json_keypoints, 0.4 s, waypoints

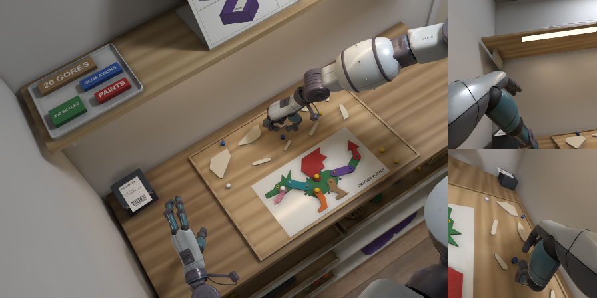R 748 -205 46, 1 1 -100, 77 64 1, 10, tips 24 36 133, 26 79 136, 9 54 92. L 661 268 170, 74 -54 -40, -52 -9 -85, 119, tips 22 14 152, 30 -130 154, 6 -130 154. Base. Camera 26 432 1402, 50 -27 -83, -65 -74 -16
{"right": {"points": [746.6, -205.5, 165.7, 736.1, -214.3, 45.5, 759.0, -195.2, 45.8], "thumb": [23.7, 36.3, 133.2], "index": [26.0, 79.4, 135.5], "middle": [8.7, 53.8, 92.3]}, "left": {"points": [572.0, 332.9, 218.4, 624.4, 261.7, 111.5, 697.3, 274.5, 229.2], "thumb": [21.5, 13.6, 151.9], "index": [29.9, -129.6, 153.6], "middle": [5.8, -130.2, 154.5]}, "base": [0.0, 0.0, 0.000]}

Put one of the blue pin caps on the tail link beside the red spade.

{"right": {"points": [742.2, -201.0, 131.6, 731.6, -209.9, 11.5, 754.7, -190.6, 11.8], "thumb": [23.8, 36.4, 133.2], "index": [25.7, 78.5, 135.5], "middle": [8.7, 53.9, 92.5]}, "left": {"points": [571.7, 333.1, 218.4, 624.2, 261.9, 111.5, 697.0, 274.7, 229.2], "middle": [5.8, -130.1, 154.5]}}
